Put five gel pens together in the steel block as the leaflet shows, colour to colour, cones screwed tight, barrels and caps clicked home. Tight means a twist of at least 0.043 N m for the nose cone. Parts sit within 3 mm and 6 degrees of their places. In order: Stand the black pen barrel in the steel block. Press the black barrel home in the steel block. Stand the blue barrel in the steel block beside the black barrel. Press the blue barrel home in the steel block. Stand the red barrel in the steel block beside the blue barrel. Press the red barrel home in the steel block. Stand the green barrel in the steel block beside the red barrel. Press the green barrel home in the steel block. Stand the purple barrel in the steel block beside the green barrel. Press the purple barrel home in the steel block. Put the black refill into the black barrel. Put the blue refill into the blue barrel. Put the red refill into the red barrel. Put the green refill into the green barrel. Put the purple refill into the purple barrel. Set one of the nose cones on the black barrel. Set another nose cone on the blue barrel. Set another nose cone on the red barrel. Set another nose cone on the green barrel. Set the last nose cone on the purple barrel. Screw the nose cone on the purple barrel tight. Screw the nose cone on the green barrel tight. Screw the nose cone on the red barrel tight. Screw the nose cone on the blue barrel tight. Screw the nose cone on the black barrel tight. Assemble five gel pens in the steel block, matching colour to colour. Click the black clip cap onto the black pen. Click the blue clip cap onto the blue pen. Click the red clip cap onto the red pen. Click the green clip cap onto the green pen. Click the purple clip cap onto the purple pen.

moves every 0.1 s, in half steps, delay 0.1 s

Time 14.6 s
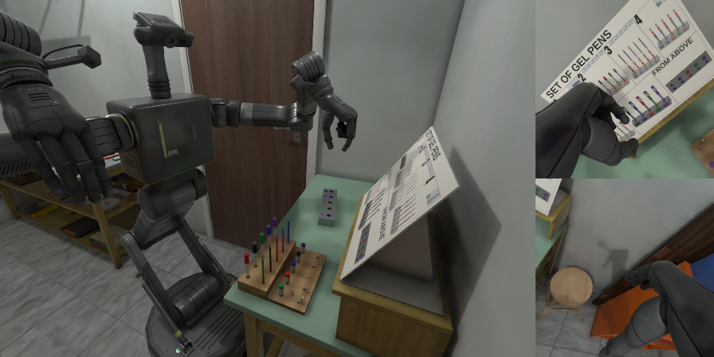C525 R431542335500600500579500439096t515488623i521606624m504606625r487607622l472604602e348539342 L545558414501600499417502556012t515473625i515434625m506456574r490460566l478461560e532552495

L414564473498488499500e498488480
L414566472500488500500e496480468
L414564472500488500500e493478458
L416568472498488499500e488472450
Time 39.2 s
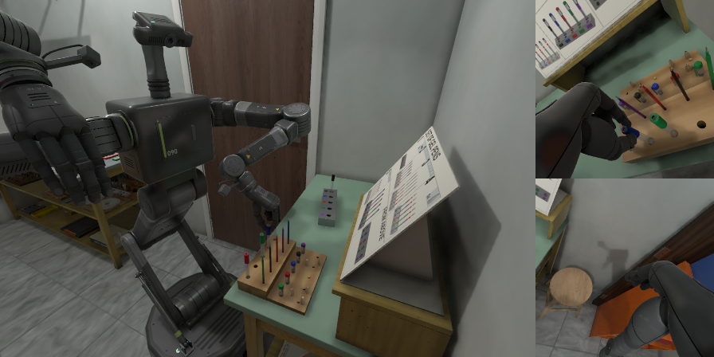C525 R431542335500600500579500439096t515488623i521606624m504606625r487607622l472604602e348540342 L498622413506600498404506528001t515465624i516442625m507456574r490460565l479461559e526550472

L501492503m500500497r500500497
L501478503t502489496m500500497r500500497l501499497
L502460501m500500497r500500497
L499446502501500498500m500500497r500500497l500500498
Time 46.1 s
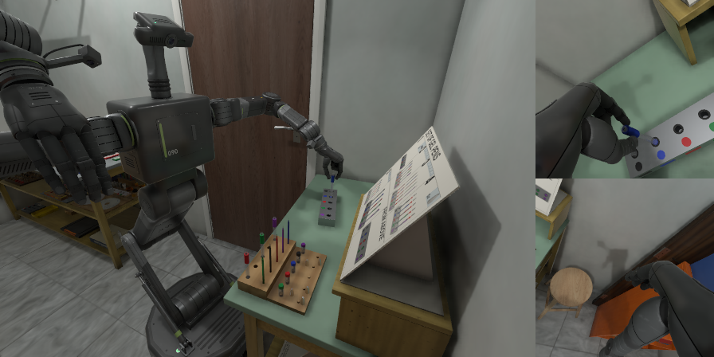C525 R431542335500600500579500439096t515488623i521606624m504606625r487607622l472604602e348540342 L569617496504600500404504528011t515471624i515436625m507456565r490458559l478459553e503549568

Lm499500505r500500504
L501490498r500500504l500500503
L500476500m500500502l500500502
L498462499m500500502r500500502
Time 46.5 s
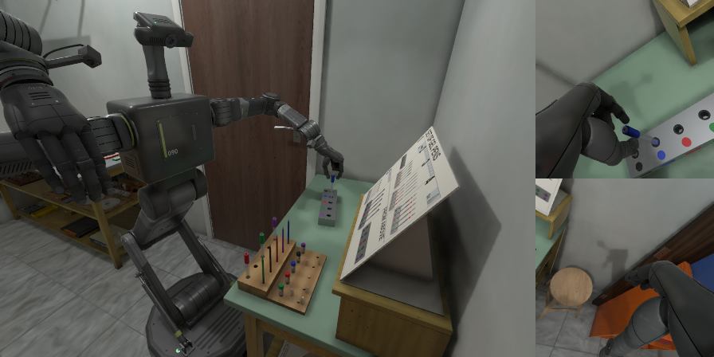C525 R431542335500600500579500439096t515488623i521606624m504606625r487607622l472604602e348540342 L569615496504600500404504528012t515472624i515434625m506456571r490459564l478460558e503549568

L496456500m500500502r500500502
L488462504m500500502l501500501
L474478506m500500502r500501501
L471496508m500500502
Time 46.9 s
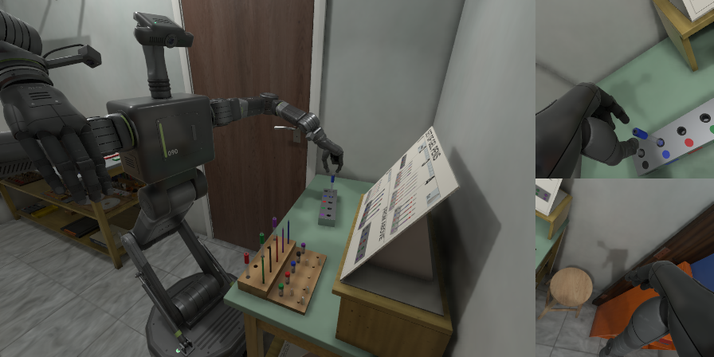C525 R431542335500600500579500439096t515488623i521606624m504606625r487607622l472604602e348540342 L567608496505600500404504528012t515472624i515434625m506457573r490459565l479461559e501549569

L483504504
hold
L501502498
hold
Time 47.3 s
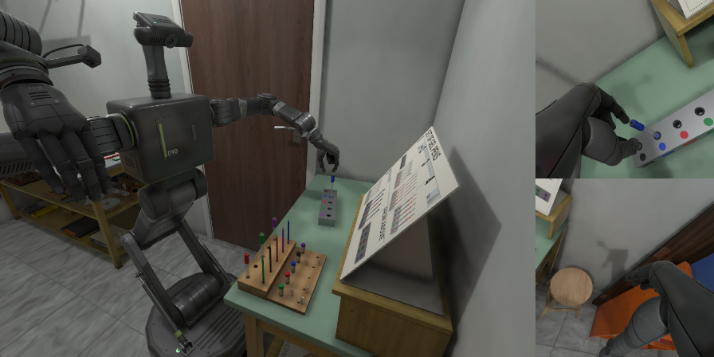C525 R430542336500600500579500439096t515488623i521606624m504606625r487607622l472604602e348540342 L564609497505600500404504528012t515472624i515434625m506457574r490460566l479461559e498549571

hold
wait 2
L501508498
L501516498
L503520499
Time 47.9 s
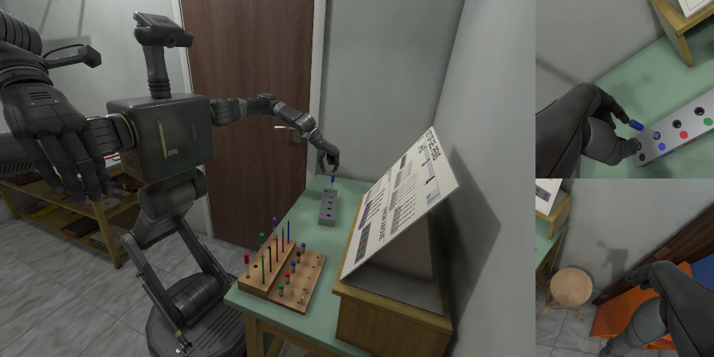C525 R430542336500600500579500439096t515488623i521606624m504606625r487607622l472604602e348540342 L564610497504600500404504528012t515472624i515434625m506457574r490460566l479461559e498549571

L502518501
L499524502
L499532502501500503500
L501532503i499499500
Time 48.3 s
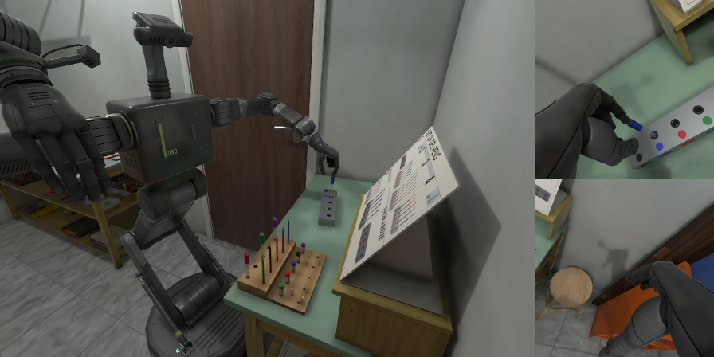C525 R430542335500600500579500439096t515488623i521606624m504606625r487607622l472604602e348540342 L564613497505600499404505528012t515472624i516435625m506457574r490460566l479461559e499549571

L500536506
L498538510i499497501
L499536508i499497502
Li499496502
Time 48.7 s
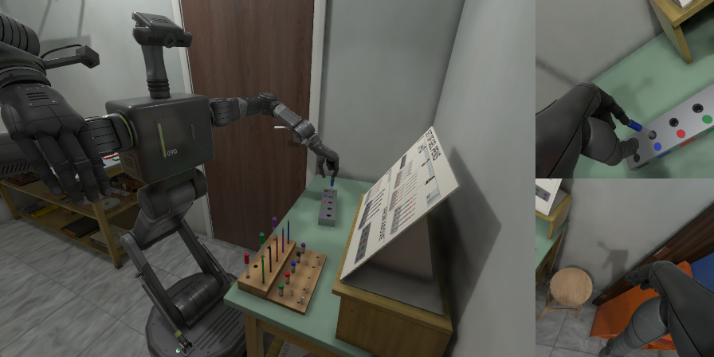C525 R430542335500600500579500439096t515488623i521606624m504606625r487607622l472604602e348540342 L565616497506600499404506529011t515472624i515436624m506457574r490460566l479461559e499549570

hold
Li499494502
hold
Li499494502
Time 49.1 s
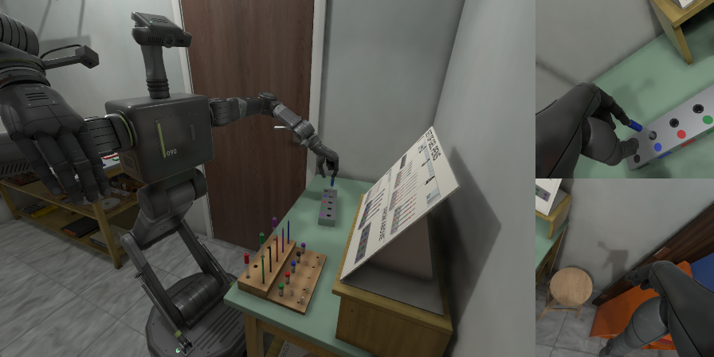C525 R430542335500600500579500439096t515488623i521606624m504606625r487607622l472604602e349540342 L565615497507600499404507529011t515472624i515436625m506457574r490460566l479461559e499549570

L497514507
L497488507
L494462498i500496501
L489436480i500499500
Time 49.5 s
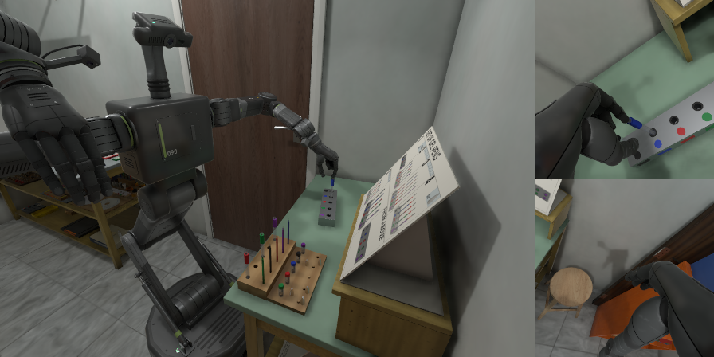C525 R431542335500600500579500439096t515488623i521606624m504606625r487607622l472604602e349540342 L564613497505600500404505528014t515472624i514430627m506456574r490460566l479461559e498549571

L468432457i501503499
L450438432500500500500
L439454412
L435468404
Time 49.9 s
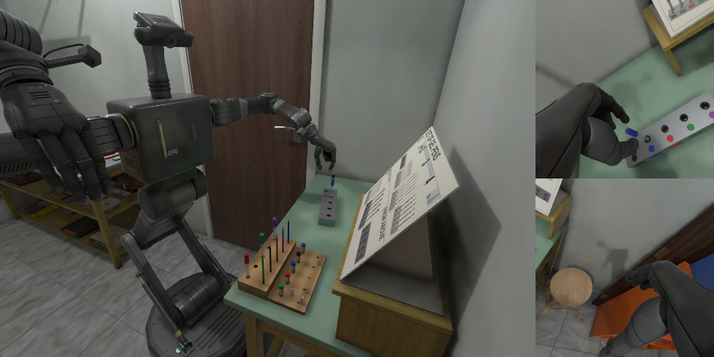C525 R430542336500600500579500439096t515488623i521606624m504606625r487607622l472604602e348540342 L557602488505600500404505528013t515472624i515433626m506456574r490460566l479461559e501548570

Re499500502 L433480404500500500500e565474436
Re499500502 L432486403e570468425
L433488404e573468411
L431494405e570472397
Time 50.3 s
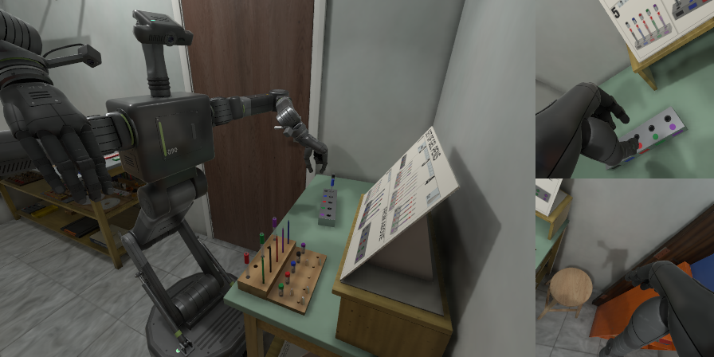C525 R431542335500600500579500439096t515488623i521606624m504606625r487607622l472604602e348539342 L544598469505600499404505528013t515472624i516433626m506456574r490460566l479461559e513544558

L432496403500500500500e565472384
Re498492504 L432498403e557472372
L432502403e548478362
L432502403e537484357
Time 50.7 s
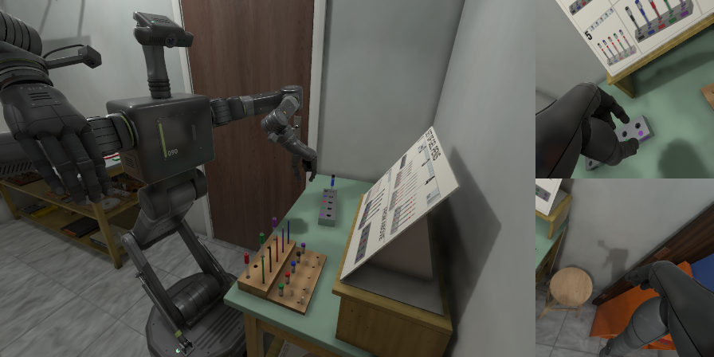C525 R431542335500600500579500439096t515488623i521606624m504606625r487607622l472604602e349540342 L530597449506600499404506528013t515472624i516433626m506456574r490460566l479461559e526538535

L429504404e525490355
L431504405498500499500e511496356
L431508405e500502357
L431510405e487504358
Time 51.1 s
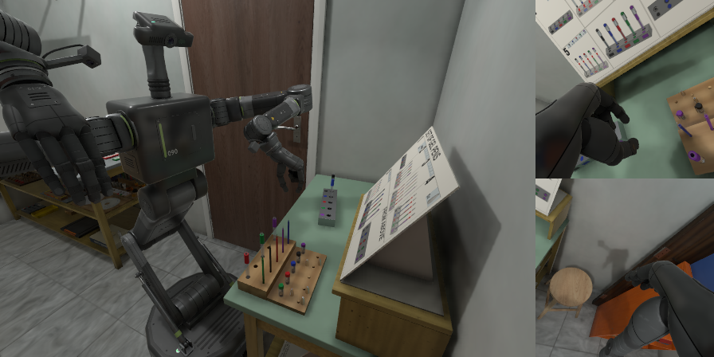C525 R431542335500600500579500439096t515488623i521606624m504606625r487607622l472604602e348539342 L517598430506600499404506528013t515472624i516433626m506456574r490460566l479461559e532536506

L430510407e475506365
L431510405e466508372
L430514407e459514379
L432512407
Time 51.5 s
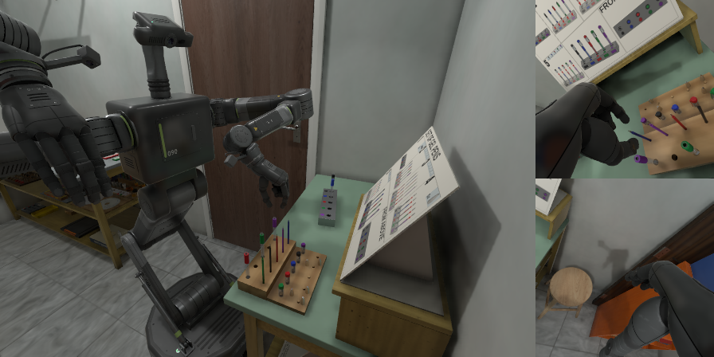C525 R430542335500600500579500439096t515488623i521606624m504606625r487607622l472604602e348539342 L501601408506600499404506528013t515472624i516433626m506456574r490460566l479461559e526538473

L432516407498500499500
L432518407
L436522413
L446526426
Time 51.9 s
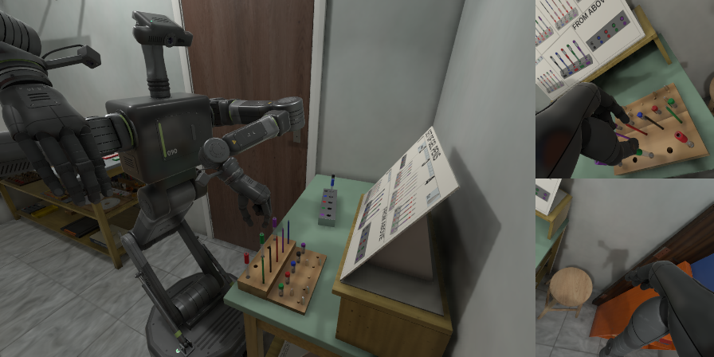C525 R431542335500600500579500439096t515488623i521606624m504606625r487607622l472604602e348539342 L489604391506600499404506528013t515472624i516433626m506456574r490460566l479461559e517542457

L461530447496502498500e457552452
L481534477e480564481
L497528497e494554498
hold
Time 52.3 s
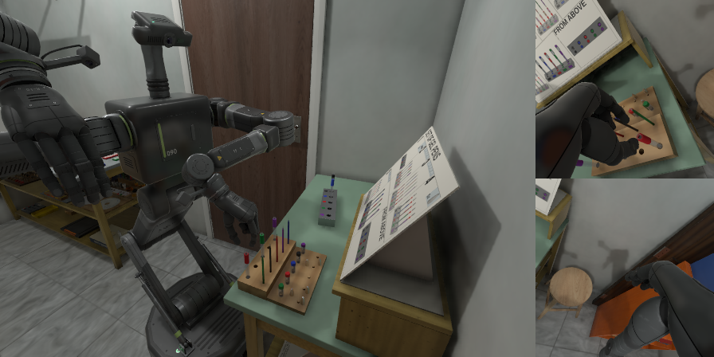C525 R430542335500600500579500439096t515488623i521606624m504606625r487607622l472604602e348539342 L482611382507600498404507528013t515473624i516433626m506456574r490460566l479461559e509551447

hold
L499498502500500500500
hold
hold
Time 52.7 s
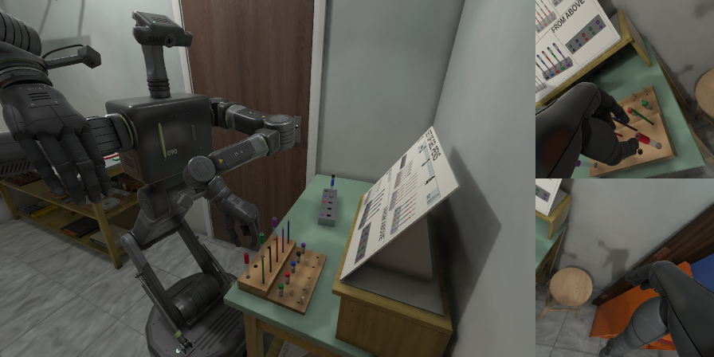C525 R431542335500600500579500439096t515488623i521606624m504606625r487607622l472604602e348539342 L483612382507600498404507528013t515472624i516433626m506456574r490460566l479461559e509554447

hold
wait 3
L500498504
hold
L500498504
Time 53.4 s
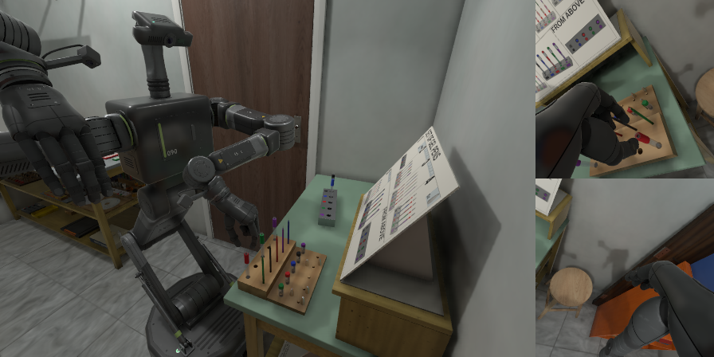C525 R431542335500600500579500439096t515488623i521606624m504606625r487607622l472604602e348539342 L483612382507600498404507528013t515472624i516433626m506456574r490460566l479461559e509554447

hold
hold
L501522503e498536504
L503546503e496568509
L502554505e494576510
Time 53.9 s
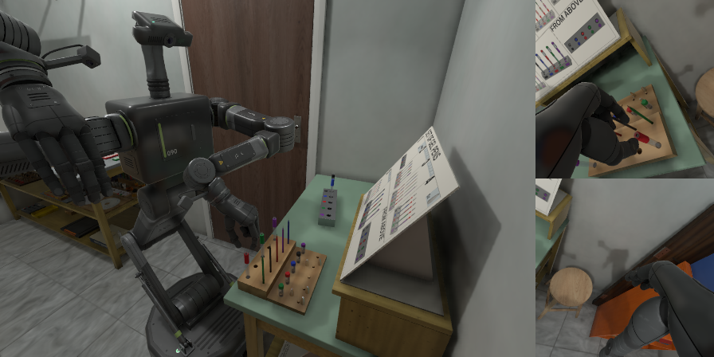C525 R430542335500600500579500439096t515488623i521606624m504606625r487607622l472604602e348539342 L483616382507600498404507528013t515473624i516433626m506456574r490460566l479461559e509560448

L501540503e493548508
L501522503
hold
hold
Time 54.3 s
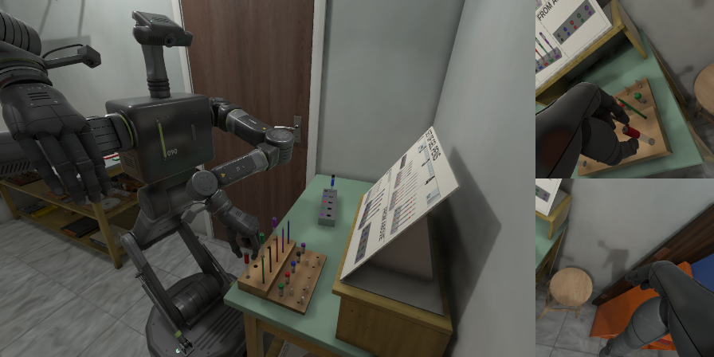C525 R431542335500600500579500439096t515488623i521606624m504606625r487607622l472604602e348539342 L483622382507600498404507528013t515472624i516433626m506456574r490460566l479461559e508567449

hold
Lt500497500i500504500
Lt500495500i500506500
Li500506500
L499498502t500495500i501507500
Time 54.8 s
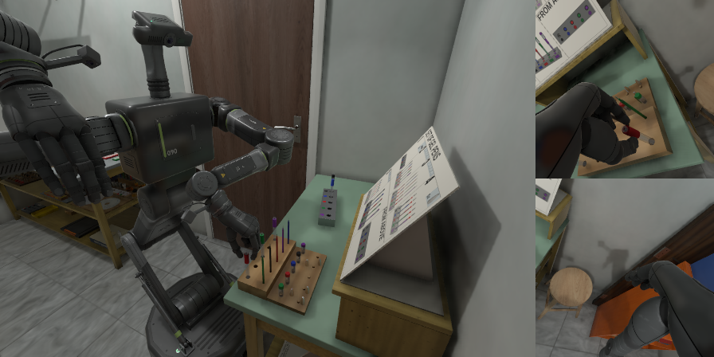C525 R431542335500600500579500439096t515488623i521606624m504606625r487607622l472604602e348539342 L483622382507600498404507528009t515470624i516436626m506456574r490460566l479461559e508567449

Lt500496500i501507500
Lt500496500i501507500
Lt500498499i500504498
Lt501493498i501508497m500500498r500500499l500500499
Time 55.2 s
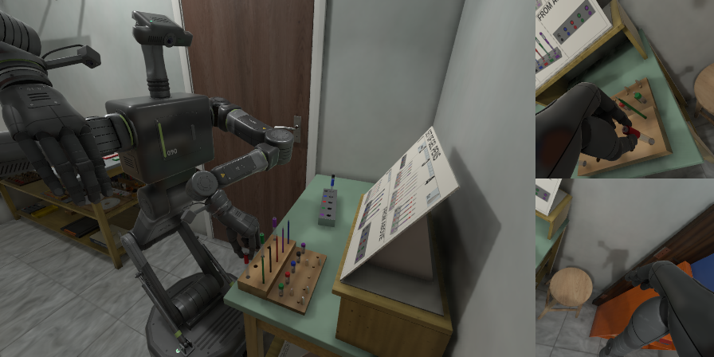C525 R431542335500600500579500439096t515488623i521606624m504606625r487607622l472604602e348539342 L483622382507600498404507528002t515467625i516442627m506456574r490460566l479461559e508567449

Lt501488496i501511495m500500497r500500497l500500497
Lt502487496i502511496m500500497
L501496503t501487496i502512496m500500497r500500497l501500497
L501484503m500500497r500500497l501499498
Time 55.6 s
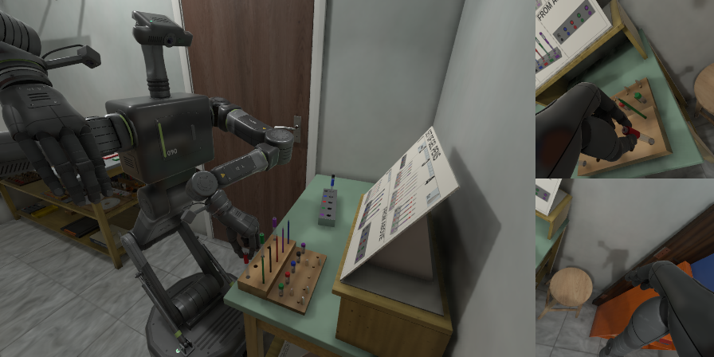C525 R431542335500600500579500439096t515488623i521606624m504606625r487607622l472604602e348539342 L483622382507600498404507528001t515466624i516444626m506456572r490460563l479461557e508567449

L501468503m500500497l501499498
L499452502m500500497r500500497l500500498
L501440503
L503426508t502488496m500500497r500499497l500500498e510460497
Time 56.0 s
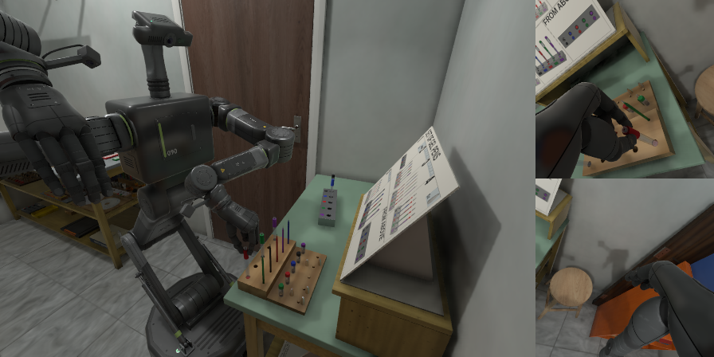C525 R431542335500600500579500439096t515488623i521606624m504606625r487607622l472604602e348539342 L483617382507600498404507528001t514466624i516444626m506456568r490460560l479460554e509564449

L509414515e516436502
L523406529m500500497r500499498l500499498e529406518
L538404546e537382537
L553412565e544376561
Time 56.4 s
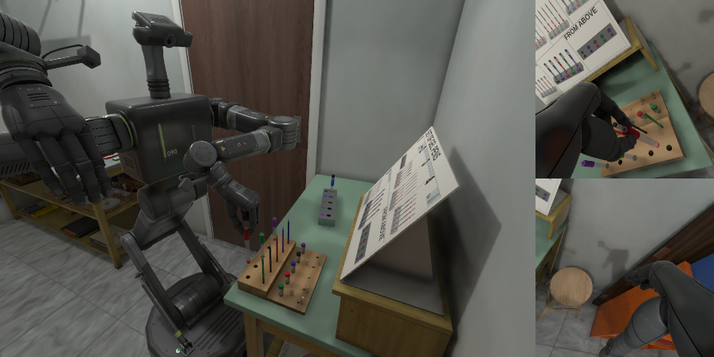C525 R431542335500600500579500439096t515488623i521606624m504606625r487607622l472604602e348539342 L486598386507600498404507528001t515466624i516444626m506456565r490459557l479459552e515546453

L561426577m500499498r499499499l500499499e545380581
L567442584e536384597
L571454590e535410609
L572466592t503488497r500498499e537450617
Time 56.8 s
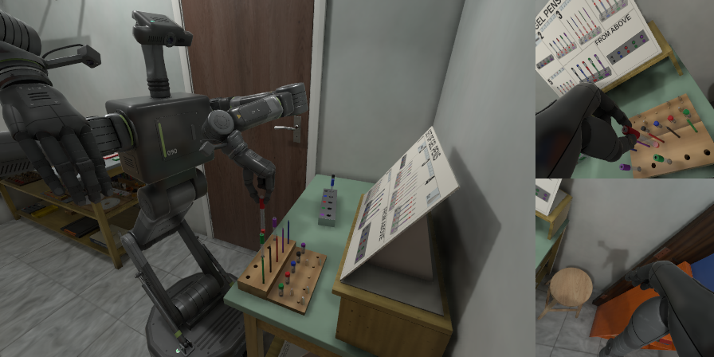C525 R431542335500600500579500439096t515488623i521606624m504606625r487607622l472604602e348539342 L497586399507600497404508528001t515466624i516444626m506455563r490458556l478458551e521528466

L574472593e536478623
L578480595
L578486595
L578490595
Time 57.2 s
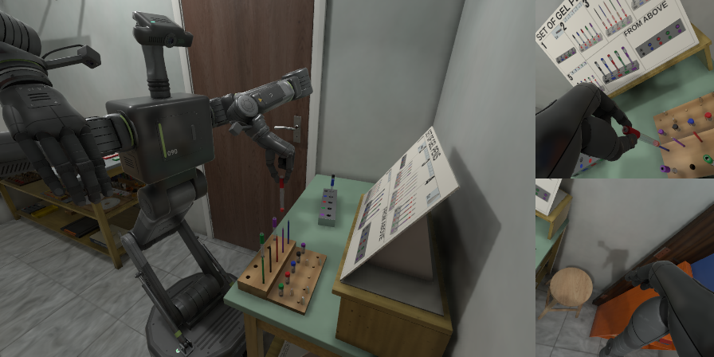C525 R431542335500600501579500439096t515488623i521606624m504606625r487607622l472604602e348539342 L511580417507600498404507528002t515466625i516444626m507455562r490457555l478458551e528522491

L576496594e506520634
L576500594
L577504596
L577508596
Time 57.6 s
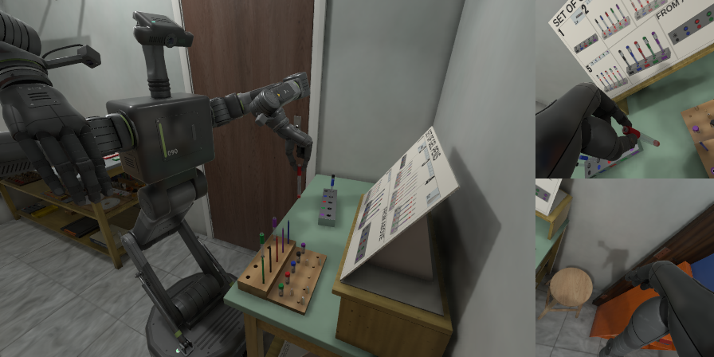C525 R431542335500600500579500439096t515488623i521606624m504606625r487607622l472604602e348539342 L526579436507600498404507528001t515466625i516444626m507455562r490457555l478458551e529526518

L578514595
L578518595
L577520592
L575524591
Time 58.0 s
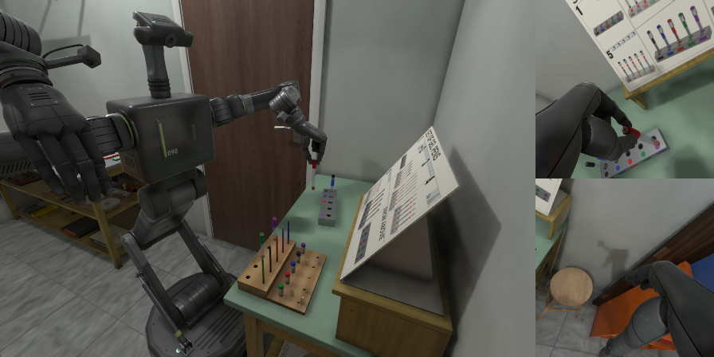C525 R431542335500600500579500439096t515488623i521606624m504606625r487607622l472604602e348539342 L542582455507600498404507528001t516466625i516444626m507455562r490457555l478458551e523535542

L573530590
L572540588
L570546583
L557556567
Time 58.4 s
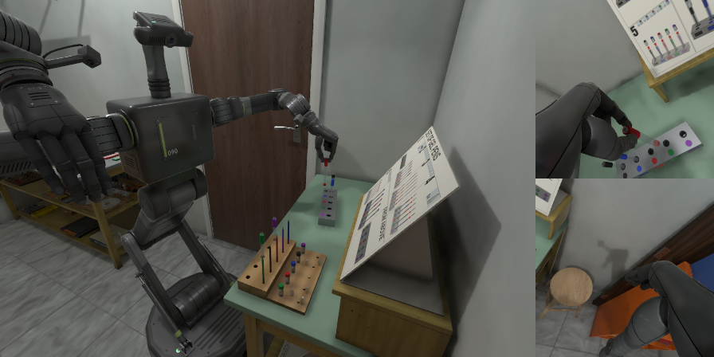C525 R430542335500600500579500439096t515488623i521606624m504606625r487607622l472604602e348539342 L558589475507600498404507528001t516466625i516444626m507455562r490457555l478458551e510545561

L540562549
L522558526
L507542509
L501522498
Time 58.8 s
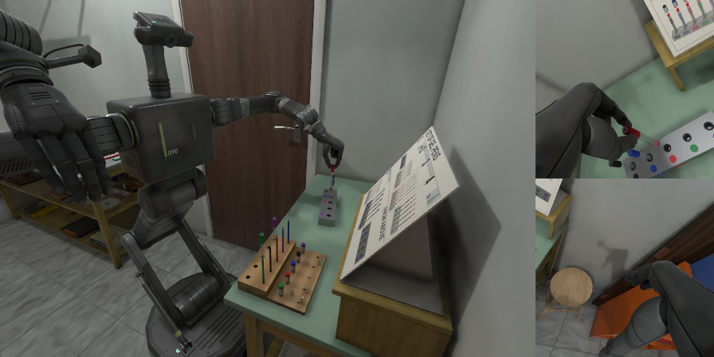C525 R431542336500600500579500439096t515488623i521606624m504606625r487607622l472604602e348539342 L565600484507600498404507528001t516466625i516444626m507455562r490457555l478458551e507547564

hold
hold
hold
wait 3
L500500496
